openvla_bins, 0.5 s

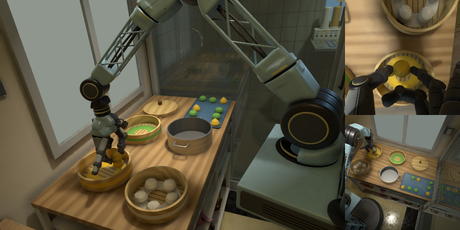R -228 156 943, 15 91 37, -50 40 -77, 42, tips 0 -36 174, 30 127 155, 0 30 179, -30 -25 119. Camera 654, -8 -89 -45

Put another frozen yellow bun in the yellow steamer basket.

126 137 128 128 127 127 46 128 128 128 128 128 128 128 128 128 128 128 128
